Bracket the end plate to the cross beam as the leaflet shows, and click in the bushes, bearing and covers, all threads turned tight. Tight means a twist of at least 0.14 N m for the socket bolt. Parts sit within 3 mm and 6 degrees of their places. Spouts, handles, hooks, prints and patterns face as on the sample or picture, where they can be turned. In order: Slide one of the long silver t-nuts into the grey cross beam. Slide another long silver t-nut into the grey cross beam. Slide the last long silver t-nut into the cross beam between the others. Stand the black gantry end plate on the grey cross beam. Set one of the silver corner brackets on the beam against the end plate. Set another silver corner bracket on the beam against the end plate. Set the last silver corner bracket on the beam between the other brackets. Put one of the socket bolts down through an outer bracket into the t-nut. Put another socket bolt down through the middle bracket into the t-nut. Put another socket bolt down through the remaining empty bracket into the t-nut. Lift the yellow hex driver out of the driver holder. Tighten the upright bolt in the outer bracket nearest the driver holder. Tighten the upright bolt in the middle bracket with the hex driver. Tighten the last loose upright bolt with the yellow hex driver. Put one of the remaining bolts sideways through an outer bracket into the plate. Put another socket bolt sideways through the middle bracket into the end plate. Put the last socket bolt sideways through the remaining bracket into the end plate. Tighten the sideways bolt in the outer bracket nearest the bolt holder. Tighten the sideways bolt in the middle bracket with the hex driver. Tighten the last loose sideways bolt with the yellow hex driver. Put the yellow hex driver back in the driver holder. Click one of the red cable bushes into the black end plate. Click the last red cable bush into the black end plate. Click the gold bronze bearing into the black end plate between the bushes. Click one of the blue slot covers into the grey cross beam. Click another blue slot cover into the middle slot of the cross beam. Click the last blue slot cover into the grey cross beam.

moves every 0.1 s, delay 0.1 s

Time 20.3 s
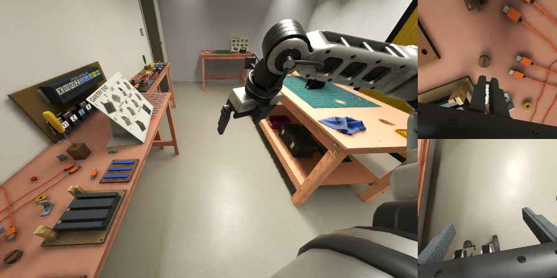C540 R522560335485593534592500540110e601521307 L356608279500600499421500561007e373529213

L516512527501544500500e503503528
L512517520501540500500e503505522
L510520515500533500500e504507518
L507522510500524500500e503509515
L505521505500514500500
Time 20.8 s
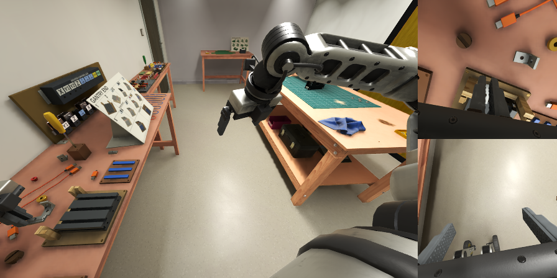C540 R522561335485593534592500540110e601522307 L364616293500600500484500599007e375532227

L502518502500506500500
L501513500
L501507500
hold
hold
